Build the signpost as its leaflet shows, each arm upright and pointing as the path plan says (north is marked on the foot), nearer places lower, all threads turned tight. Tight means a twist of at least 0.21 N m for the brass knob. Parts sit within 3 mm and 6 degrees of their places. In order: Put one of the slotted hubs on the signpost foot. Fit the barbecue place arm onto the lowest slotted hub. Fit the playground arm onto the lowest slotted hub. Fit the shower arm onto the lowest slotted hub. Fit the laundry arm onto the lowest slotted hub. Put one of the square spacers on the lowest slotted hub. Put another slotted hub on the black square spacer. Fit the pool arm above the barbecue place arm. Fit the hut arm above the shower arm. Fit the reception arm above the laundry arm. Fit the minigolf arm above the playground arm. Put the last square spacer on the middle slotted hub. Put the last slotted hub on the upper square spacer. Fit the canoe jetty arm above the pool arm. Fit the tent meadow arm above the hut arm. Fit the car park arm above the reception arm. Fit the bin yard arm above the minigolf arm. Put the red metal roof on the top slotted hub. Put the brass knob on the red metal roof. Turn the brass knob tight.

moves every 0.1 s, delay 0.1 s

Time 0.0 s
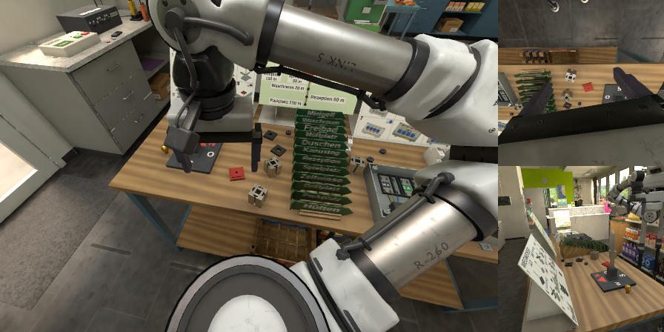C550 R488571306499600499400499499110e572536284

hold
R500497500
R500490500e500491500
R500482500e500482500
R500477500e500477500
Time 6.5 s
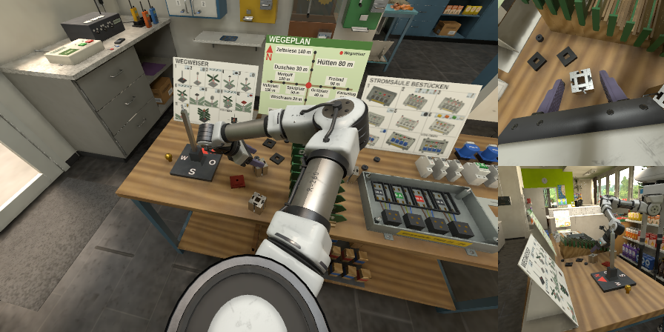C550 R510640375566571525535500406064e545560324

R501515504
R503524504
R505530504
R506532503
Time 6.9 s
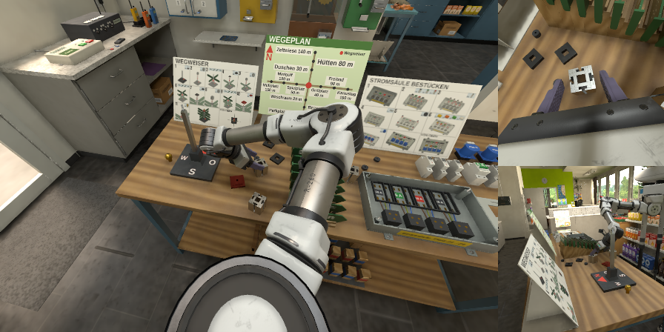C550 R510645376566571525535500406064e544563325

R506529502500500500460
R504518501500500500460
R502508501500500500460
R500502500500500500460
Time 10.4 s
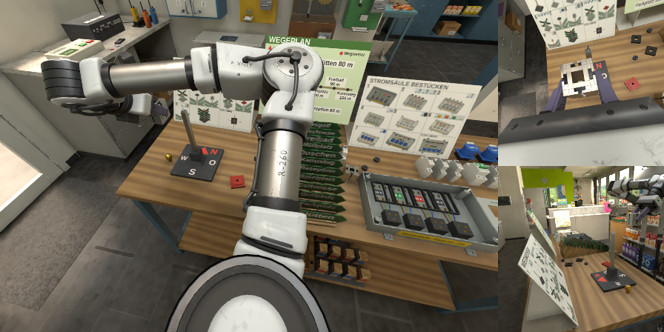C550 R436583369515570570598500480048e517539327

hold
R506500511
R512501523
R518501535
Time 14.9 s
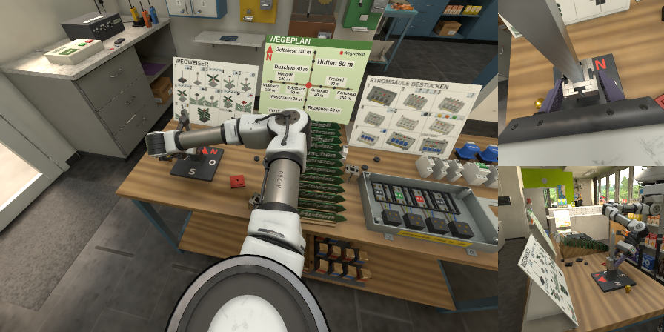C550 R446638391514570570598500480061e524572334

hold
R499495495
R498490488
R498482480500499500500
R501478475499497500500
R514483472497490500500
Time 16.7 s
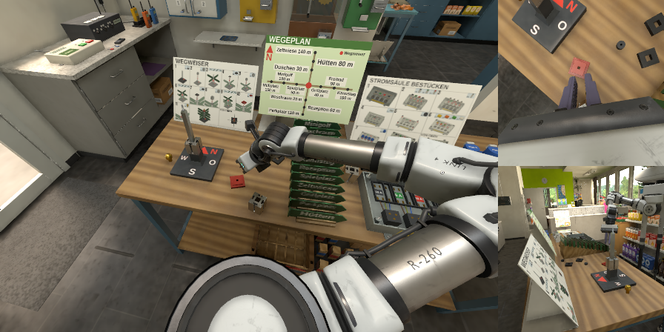C550 R500628356467586538574499567015e582551274

R559507481495476495500e513524464
R559509480496475494500
R559510480496475494500
R557512481497477494500
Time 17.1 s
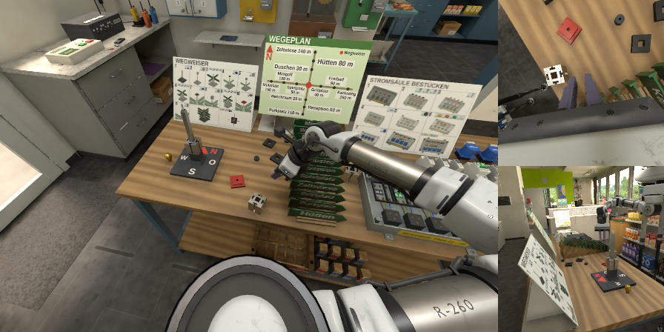C550 R524630348462590521547499588015e588560258

R552514483497479494500
R539514488498485495500
R524512493499491497500
R511507497499495498500
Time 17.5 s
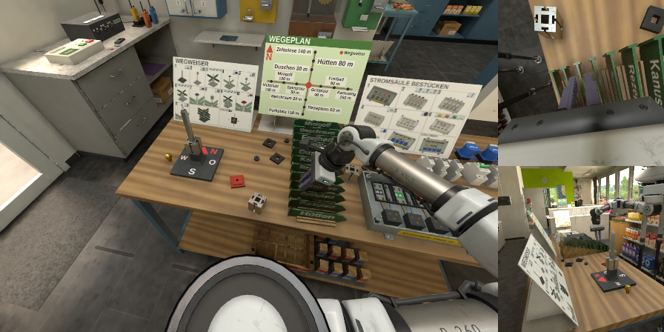C550 R545635341465593508520499598015e589565251

R504503499
hold
hold
R498504500
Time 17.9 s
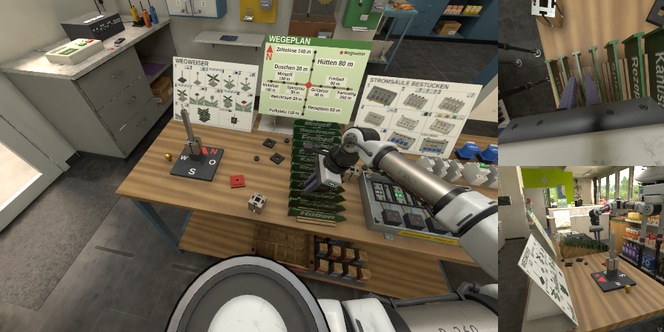C550 R548637340466594505515500599015e590566251

R496509500500500501500
R496517500
R499523500
R500524500
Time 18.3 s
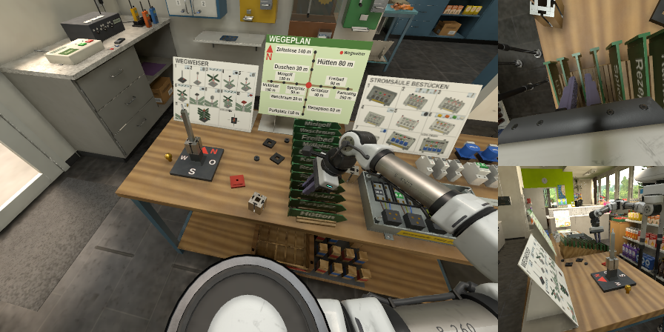C550 R547640340465594505515500599015e590568252

R500521500500500500485
R501514500
R501506500
hold
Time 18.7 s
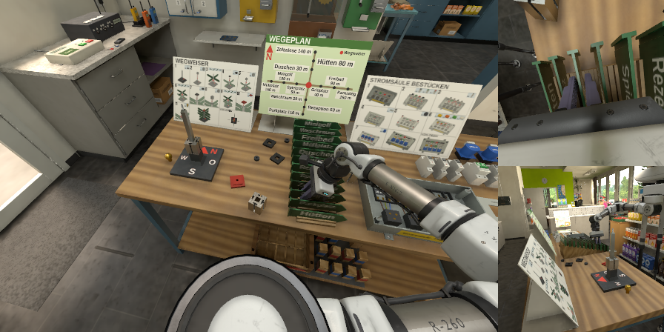C550 R546649340465593505515500599015e590573252

hold
hold
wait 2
R500493500
R499483500
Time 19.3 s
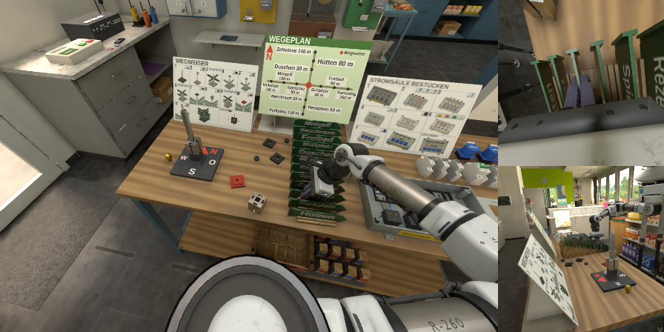C550 R546649340465593505515500599003e590573252

R497466499500499500500
R494452498500498500500
R486444494500495500500
R476445491500492500500
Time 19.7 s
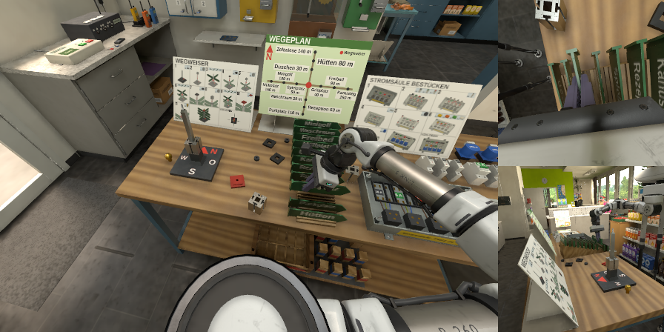C550 R545637340465594505514500599003e590566251

R464454485499488499500
R454466482499485498500
R446479483500483498500
R442488489500483499500e493487531
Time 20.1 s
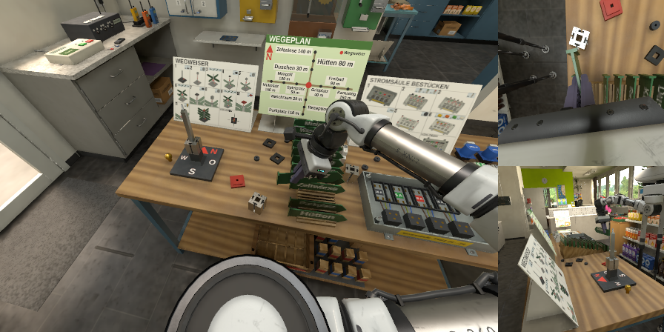C550 R529616333467594498495500600003e588556252

R442494503500486499500
R444497519500490499500
R450500536
R456503548501501500500
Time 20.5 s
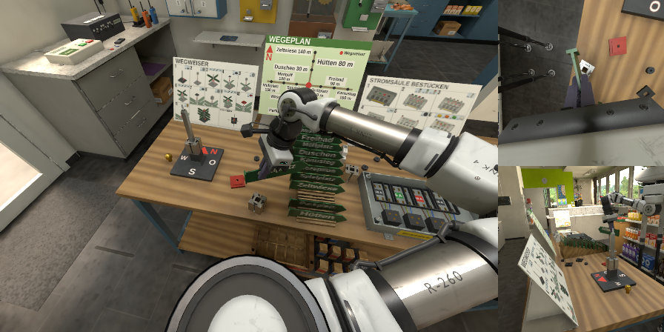C550 R506614336470595492477501597003e584551270

R461504554501505500500
R463505555501508501500
R463506555501512501500
R463506554501516501500
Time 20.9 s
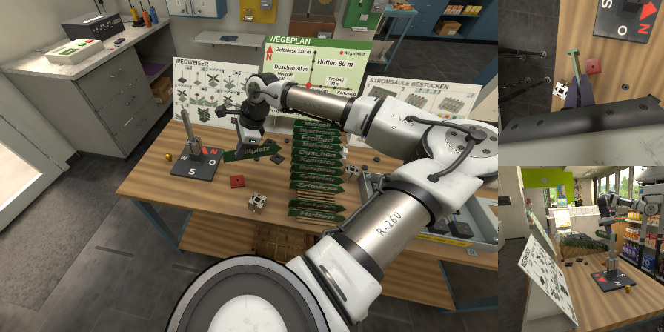C550 R489616358469595494484501599003e572552295

R462507553502519501500
R461509550502520502500
R460511543502517502500e465503531
R462513535501514502500e466503527
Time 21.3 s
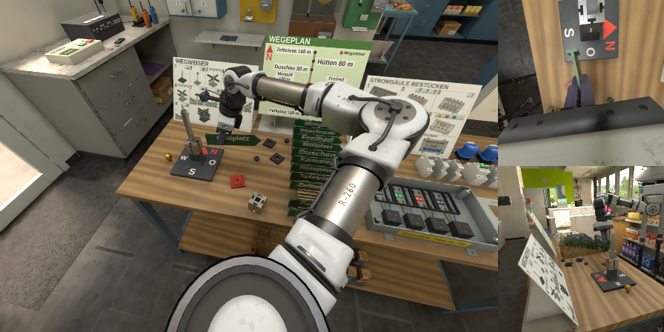C550 R473620379467595503510501600003e557553313

R470512522501509501500
R481509511
R492505505
R498502502
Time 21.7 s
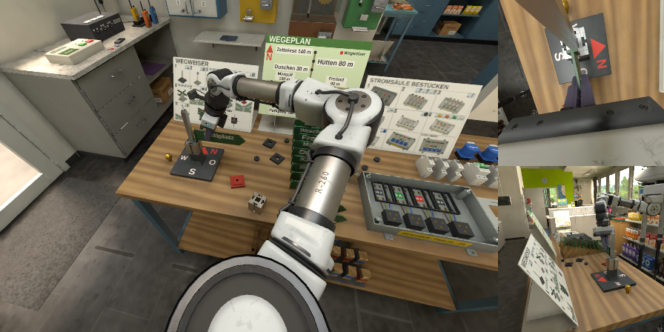C550 R462624387467594507520500598003e546554322

hold
hold
R500500499500501501500
R500500498499501501500
hold
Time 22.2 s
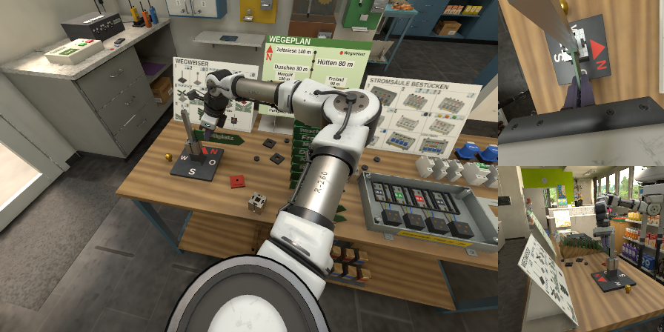C550 R461625387467594507520500598003e546555322

R500501500
R500503500
R500504500
R500504500
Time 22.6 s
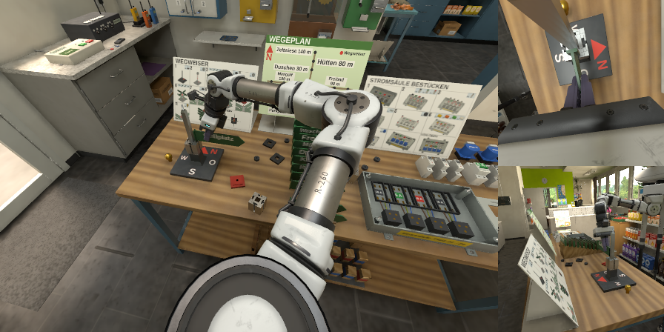C550 R461625387466594506521501598003e546555322

R500504500
R500503500
hold
hold
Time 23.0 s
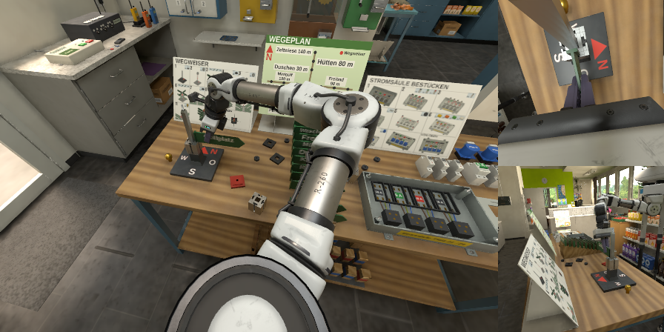C550 R461627387466594506521501598003e546556322

hold
R500506500
R500513499
R499518500
R500519500
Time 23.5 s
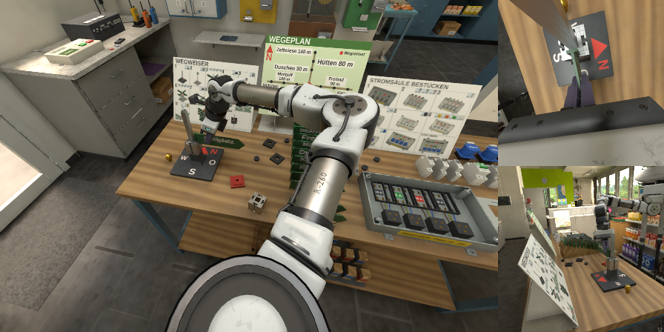C550 R461629387466594506521501598003e546557322

R500517500
R500515499
R500511500
R500507500500500500512
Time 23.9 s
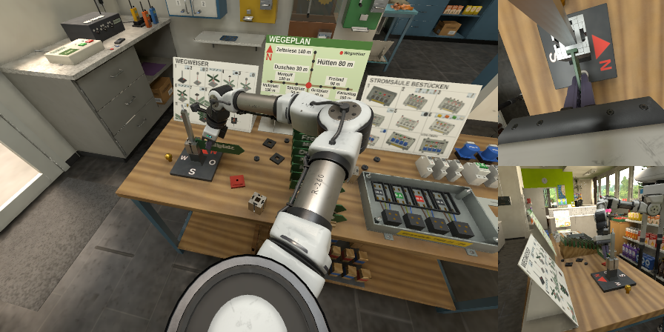C550 R461636387466594506521501598003e546561323

hold
hold
hold
hold
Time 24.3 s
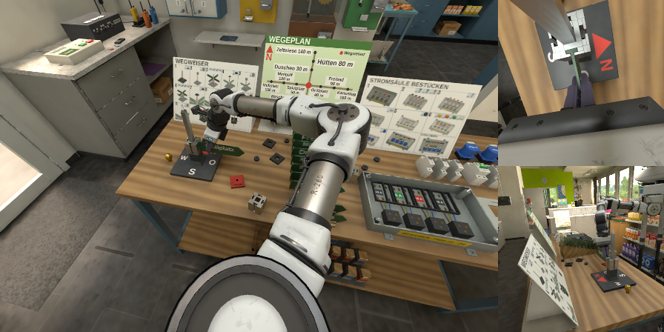C550 R461638387466594506521501598005e546562324

hold
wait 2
R503493500
R506485499
R510473498
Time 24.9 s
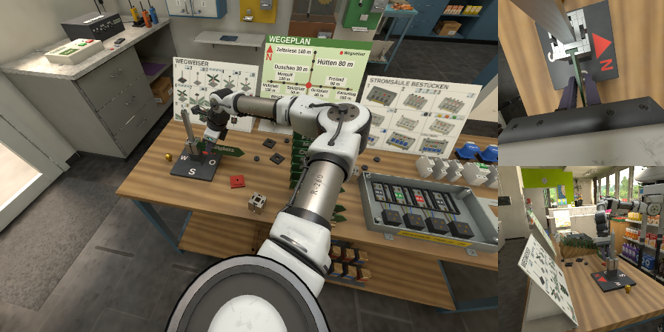C550 R461638386466594506521501598015e546561323

R514467496
R524472493
R536482488500501499500
R548490484
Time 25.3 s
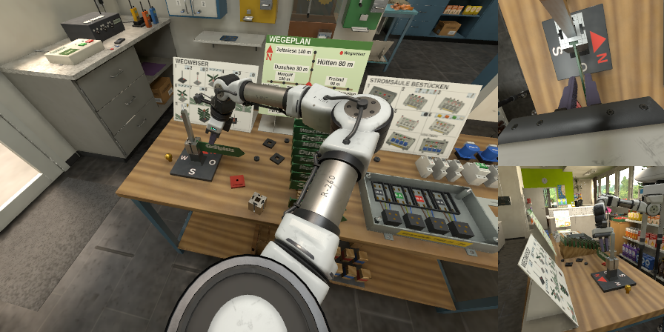C550 R468626385466594507521501598015e551556319

R556492480500501499500
R560496478
R561499478
R561502478
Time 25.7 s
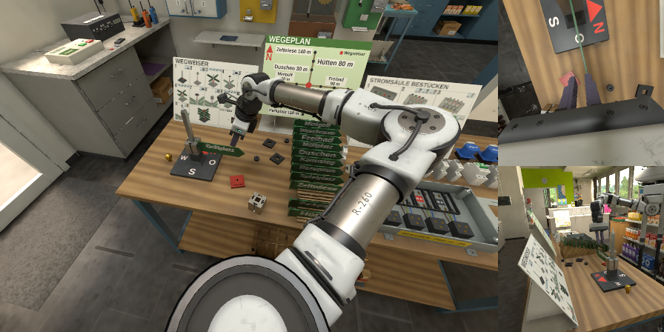C550 R487622378467594508522500597015e566553304

R560504478499499501500
R560506478499498501500
R561507479e522507459
R560509479500498500500e518506461
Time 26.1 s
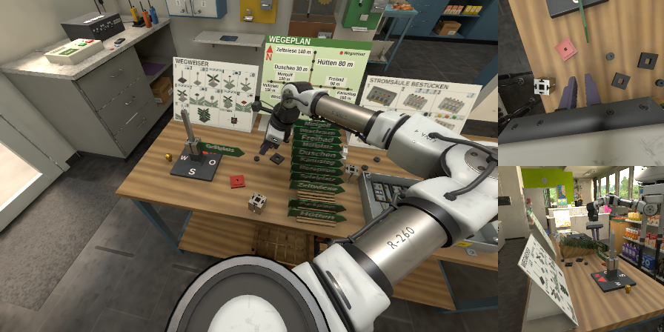C550 R515623368466594507521500598015e579556286

R559511479500497499500
R555513480499497499500
R549514483499497499500
R534513488
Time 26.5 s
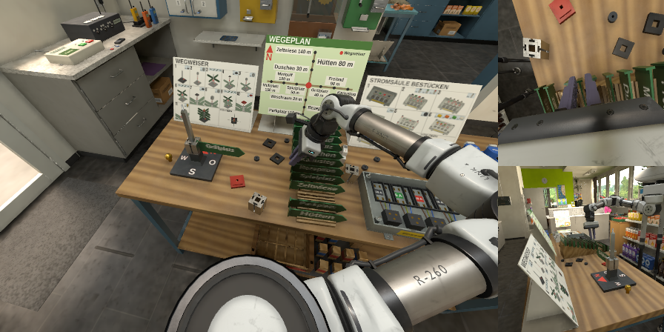C550 R539627359466594506518500598015e585559270

R519511493500499499500
R507507497500499500500
hold
hold
